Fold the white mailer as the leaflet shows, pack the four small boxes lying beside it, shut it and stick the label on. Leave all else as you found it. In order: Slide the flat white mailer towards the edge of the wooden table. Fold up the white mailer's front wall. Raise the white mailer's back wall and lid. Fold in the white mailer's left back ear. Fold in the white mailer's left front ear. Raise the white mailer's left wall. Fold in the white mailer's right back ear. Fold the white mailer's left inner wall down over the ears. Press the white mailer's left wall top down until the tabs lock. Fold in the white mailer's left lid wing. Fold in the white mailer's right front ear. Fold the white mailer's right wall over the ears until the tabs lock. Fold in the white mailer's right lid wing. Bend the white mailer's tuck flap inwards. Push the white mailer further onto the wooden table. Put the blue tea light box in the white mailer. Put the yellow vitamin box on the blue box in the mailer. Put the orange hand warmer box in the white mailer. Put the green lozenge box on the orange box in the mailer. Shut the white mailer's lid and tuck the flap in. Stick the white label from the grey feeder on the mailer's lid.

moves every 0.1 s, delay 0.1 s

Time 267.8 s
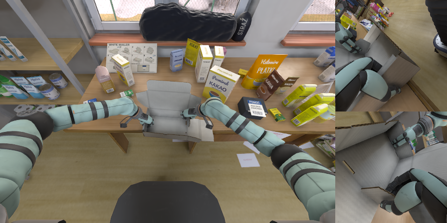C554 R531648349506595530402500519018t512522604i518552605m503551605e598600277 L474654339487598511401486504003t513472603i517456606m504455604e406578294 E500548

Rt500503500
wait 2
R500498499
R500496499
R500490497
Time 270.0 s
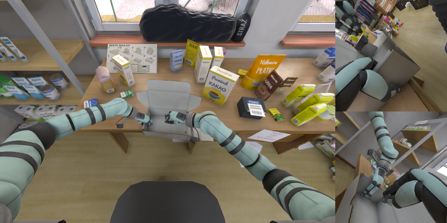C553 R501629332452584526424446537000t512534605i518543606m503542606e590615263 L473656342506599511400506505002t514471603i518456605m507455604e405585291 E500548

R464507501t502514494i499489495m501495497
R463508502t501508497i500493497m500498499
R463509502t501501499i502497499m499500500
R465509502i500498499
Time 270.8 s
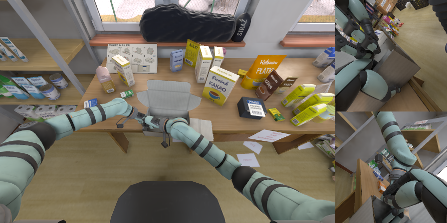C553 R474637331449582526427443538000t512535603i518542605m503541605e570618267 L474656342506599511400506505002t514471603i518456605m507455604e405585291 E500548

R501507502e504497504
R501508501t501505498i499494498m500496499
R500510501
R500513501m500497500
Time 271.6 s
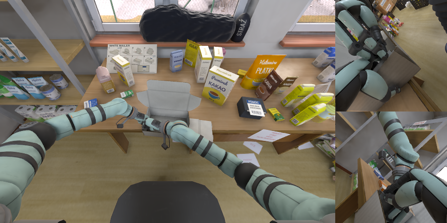C553 R473641332447581526429441538000t513538603i519547607m504538605e571617270 L473656343506599511400505505002t513471603i518456605m507455604e405586291 E500548

R499513503
R499514503
hold
R499515503
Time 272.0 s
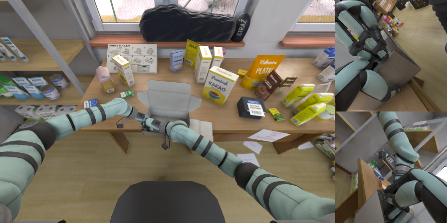C553 R473641332447581526429441538000t514538603i519547607m504538605e571617270 L473656343506599511400505505002t513471603i518456605m507455604e405586291 E500548

hold
hold
hold
R499509502
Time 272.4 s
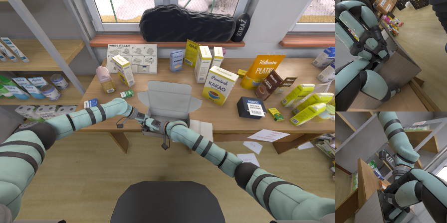C553 R473641332447581526429441538000t514538603i519547607m504538605e571617270 L473656343506599511400505505002t513471603i518456605m507455604e405586292 E500548

R500503501
R499499500 L499508500
R500496499 L500504499
R501495501 L500503500500498500500
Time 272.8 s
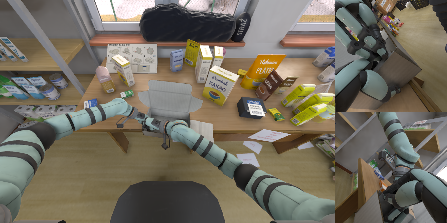C553 R473640330448582526428442538000t514538603i518544606m504538605e571618268 L474655342506599510400506505002t513471603i518456605m507455605e405585290 E500548

R501495503 L500502501500496500500
R502496505500501500500t500504499i499495498m500501499 L500502503500495500500
R501497506t501505499i499495498 L501502505500495500500
Rt501507498i499494498m500500499 L500502503500496501500
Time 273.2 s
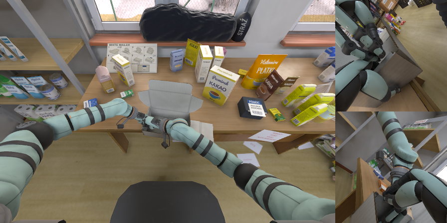C553 R474638331449582526428443539000t512536603i518541605m504538605e571617268 L474655342506599511400506501003t513471603i518456605m508454605e405585290 E500548

Rt501508497i499493497 L500503500
R501499499t502509497i499492497m500499499
Rt501501500i499497499m500501501 L500502500500500500500
Rt500499500i499497499
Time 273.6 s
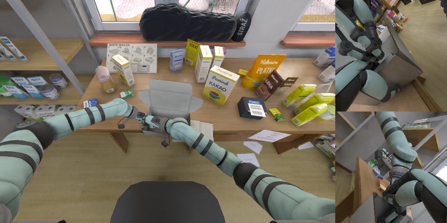C553 R474638332449582526428443539000t512538603i518542606m504539604e571617268 L474655343505599511400506497003t512471603i518457605m508454605e405584290 E500548

R500499500i499497499
Ri500497499m500501500
hold
R501499499
R501499498
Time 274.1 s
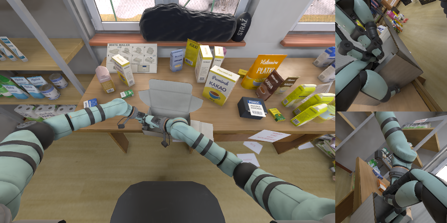C553 R474638332449582526428443539000t512536603i519542606m504540605e571617268 L474655343506599511400506498003t512471603i518457605m508454605e405585290 E500548

R501499498
Ri500498499
hold
Rt500500499
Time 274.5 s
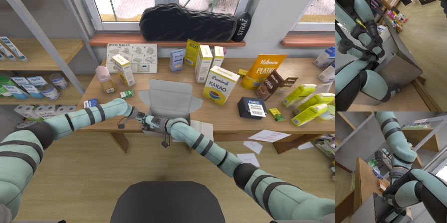C553 R474638332449582526428443539000t512536603i519542605m504540605e571617268 L474655343506599511400506498003t512471603i518457605m508454605e405585290 E500548

L500503499t506468482i497525485m497514492
R500500501 L500504499
R499501502 L500505499
R500503501 L500506500
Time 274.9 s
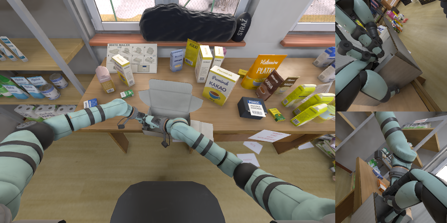C553 R474638332449582526428443539000t512535603i519540605m504540604e571617268 L474655343506599511400506498003t511471602i518457605m501453605e405585290 E500548

R500505501i500501500 L499507500
R500506502 L499509500
R500505502 Lt507467482m504513493
R500507501t500501499 L499509500
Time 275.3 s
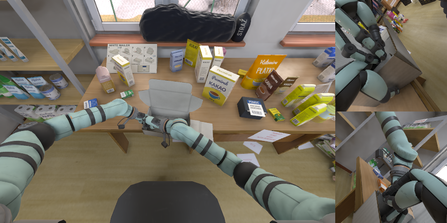C553 R474640333449582526428442539000t512534603i519540605m504540604e571617270 L474656343506599511400506498003t510472602i518458605m501454605e405585290 E500548

R499509502i501500500m500497500
R499511502
R499513502i500499500 L499509500
R499515502t499501500
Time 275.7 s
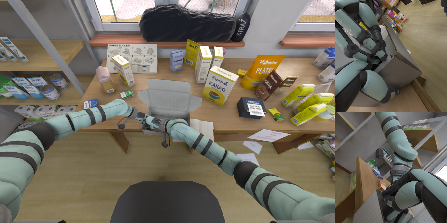C553 R474640333448581527429441539000t512534602i520543606m504539605e571617270 L474656344506599511400506497003t510472603i518458605m501454605e405586291 E500548

R499515502t499501500i498495498
R500514502
Ri498489497
Ri497487496
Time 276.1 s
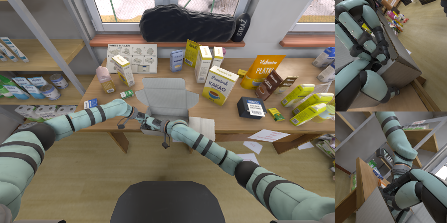C553 R474641333447580526429441539000t513534603i521552608m504538605e572616271 L473656344506599511400507498004t510472603i518458605m501454605e405586291 E500548

hold
R498510503
R498504504
R498498504
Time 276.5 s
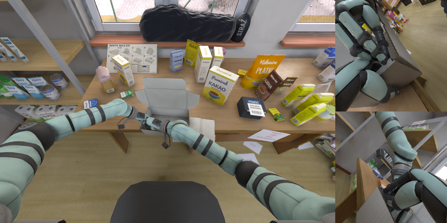C553 R474641333447581526429441538000t513534603i520550608m504538605e572616271 L474656344507599511400507498004t510472603i518458605m501454605e405586291 E500548

R499493504
R502490502t498499501i499496499m500502501
R510487500t496481503i501518503m499523504
R519487500t498453499i503544500m498551500
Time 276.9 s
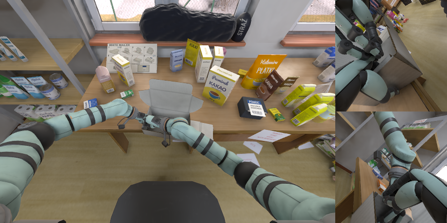C553 R475637333449582526428443539000t512533603i518542605m504539605e572617269 L474656343506599511400506498003t509472602i518458605m501454605e405585290 E500548

R522489500500500498500t499444491i501560489m499559491
R522493502499500496500t500456488i499547488m501553485e516497498
R521497504498500494500t500476488i498528487m501527487e513496502
R519500506497500492500i499514491m501511494
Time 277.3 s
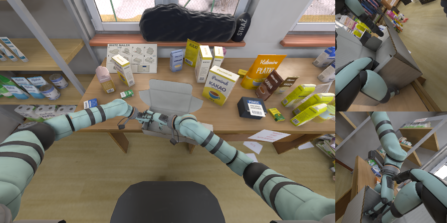C553 R484634333452584525426446540081t510478598i519596601m503600598e578616269 L474656343506599511400506498003t509472602i518458605m501454605e405585290 E500548

R518503508497499490500i500509493m500502499
R518504508497499488500i500503496
R518505508496500488500t502500500i500500499
R517505509496500488500t503500500
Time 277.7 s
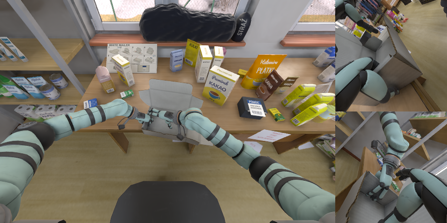C553 R493635336467592521418461541081t510473593i518606594m503606595e583612273 L474656343506599511400506498003t509472602i518458605m501454605e405585290 E500548

R517505509496499488500
R518505508496499488500
R517505508496500488500
R517505508497500489500
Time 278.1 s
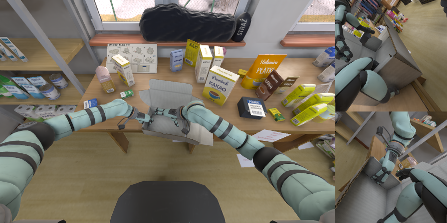C553 R502638339484598515412479542081t512473594i518605594m503606595e586607279 L474656343506599511400506498003t509472602i518458605m501454605e405585290 E500548

R517505508497499489500
R515504508497499489500
R508502504498500494500
R502500501
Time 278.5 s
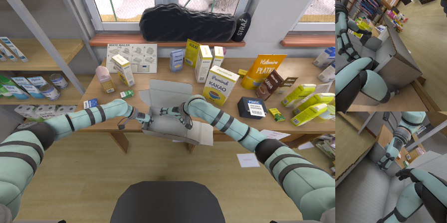C553 R509641342499599511409495542081t512473593i518605594m503606595e588601284 L474656343506599511400506498003t509472602i518458605m501454605e405585290 E500548

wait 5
R499500501
hold
hold
R499514502500498500500 L499507499
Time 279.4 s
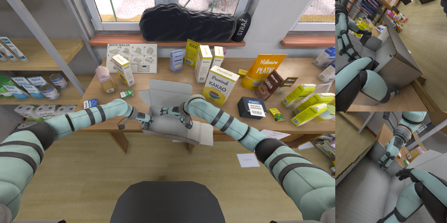C553 R509641343499599511409495542081t512473593i518605594m503606595e588601284 L474656343506599511400506498003t509472602i518458605m501454605e405585290 E500548

R500530504500496500500 L499505499
R500536505500496500500 L500504499
R500535504500497499500 L501502499
R500527502500498499500
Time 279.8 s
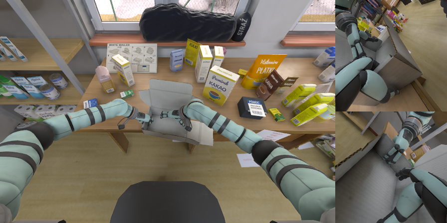C553 R509652344499599510408495538081t512473593i518605594m503606595e585603283 L474655343506599511400506498003t509472602i518458605m501454605e404585290 E500548

R501518500500499499500
R501509502500497499500 L500502498500497500500
R501506504500495500500 L501502497500494500500
R501505506500494501500t499502501 L501502497499494500500
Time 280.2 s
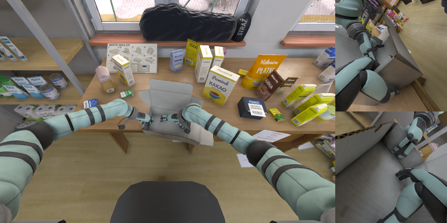C553 R509659345501600510406498535081t514472592i518605594m503606595e581604284 L474655343506599511400506496003t509472602i518458605m501453605e404585290 E500548

R501505507500494501500 L501502496499494500500
R501505507500493501500t494503502 L501503496500493501500e496495501
R501505506500493501500 L500503496499494501500e497494501
R501509503500496498500t495507504i499496502m500498501 L500502496499496500500
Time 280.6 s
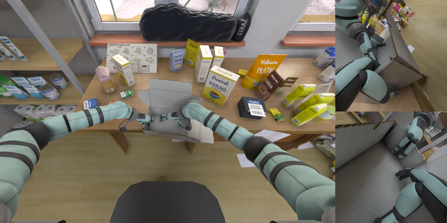C553 R509659348500600509404498527081t518471591i518605594m503607594e579602287 L474655342504599512401506486003t508472602i518459605m501453605e403583289 E500548

R502512500500499496500t495512507i499493504m500496502
R502512499499500497500t495515509i499490505m500494503
Rt496520510i499486506m500492504
Rt497521511i499485507m500491504
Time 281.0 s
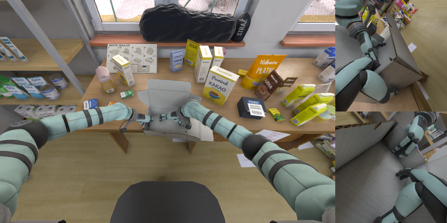C553 R508660348501600509403499525081t517472592i518605593m503607593e578602288 L474656342504599512402506482003t507471602i518459605m500453606e402583290 E500548

Rt497522511
Rt497524511i500483507m500490504 L500502498499501501500
Rt497525512 L500501499499505503500
L500500501499510505500t511467483m504515492
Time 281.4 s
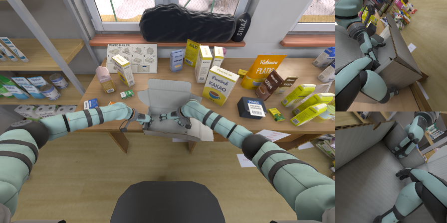C553 R508660348501600509403499525081t517473593i517605594m503607593e578602288 L474655342504599512401505484003t508471602i518458605m500453606e402583290 E500548

R502513500i500482507 L499499502499512506500
Rt497525511 L499498503500512506500
L499498504500511506500
Rm501491504 L498497505499510504500t505474489i498520490m502509495
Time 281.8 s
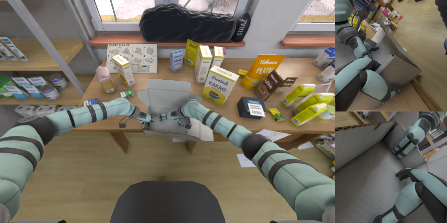C553 R508660349501600509403499525081t517474593i517604594m503605593e577601288 L474655343498599511400497502003t512472603i518457605m502455605e406582293 E500548

L498496505499507497500t500491497i499508497m501503499
L498496504499502490500t498501500i500501500m500499500
L498497504499500492500t498502499i500500499m499498500
L499497503500500497500t498502499i500499499m499498499
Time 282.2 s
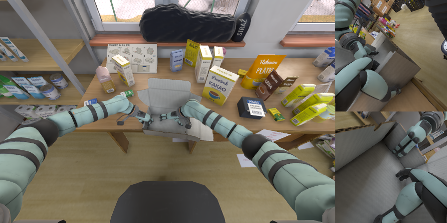C553 R508659349502600509403499525081t517475594i517603594m502605593e578601289 L474655344505599510401504510006t513473603i518454606m502453606e407584293 E500548

Lt499502500i500499499m499498500
Rt498522510i500484507 Lt499505500i500494499m500493500
L499500502t500510501i500485499m501488500
Lt501507501m501490500
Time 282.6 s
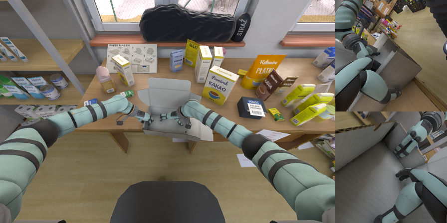C553 R508660349502600509403500525081t517475594i517603594m502604594e577601289 L473654344506599510401505510014t511476603i518451605m501449605e407585293 E500548

Rt497520510i500485507m501493504 Lt501503501i500491500m502494500
Rt497518509i500487506m501494504 L500499502i500498500
Rt497517508m501495503 L500491501
Rt497516508i500489505 L500481501
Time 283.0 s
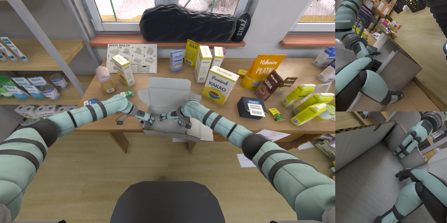C553 R508659349502600509403499525081t517474594i517603595m502604594e577601289 L473653344506599510401505510028t512481604i518440605m503441605e407584293 E500548

Rt497514507i500491505m501496503 L500473502
Rt497513506i500492504 L499469502
Rt496512506m501497502 L499472501
Rt497510505i501494503 L499478503e495484504
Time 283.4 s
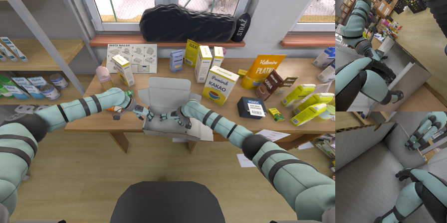C553 R508660349501600509403499525081t517474594i517603595m502604594e578602289 L473641344506599511401505510028t512481604i518440605m503441605e403578293 E500548

Rt497510506i501493503 L496489507496500500500
Rt497512507i501492504 L492498511494500499500
Rt497514507i500491504m501496503 L491501513493501499500
Rt497515508i500491505 L491502512493501500500
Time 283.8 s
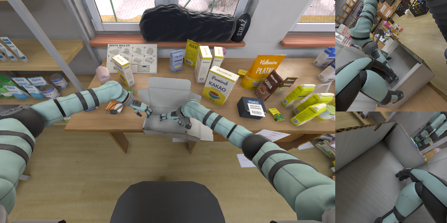C553 R508660349501600509403499525081t516473593i517603594m502604594e578602289 L471637347507600505401506510028t512481604i518440605m503441605e403574295 E500548

Rt497514507 L494504508496500500500
L498508503
L500510502
Rt497512507i501492504m501497503 L500510502
